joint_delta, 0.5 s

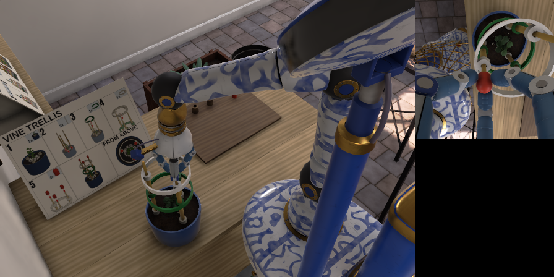R joints -4 -3 43 110 4 69 78, 291 274 328, 3 7 -100, 84 -54 -1, 16, tips 0 -17 145, 14 8 144, -12 8 144. Torso joints 592. Base. Camera -258 543 1101, 56 -38 -74, -60 -80 -5

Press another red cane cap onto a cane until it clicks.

R512470477450509563482532t500485501i513508502m485508502 B500500500
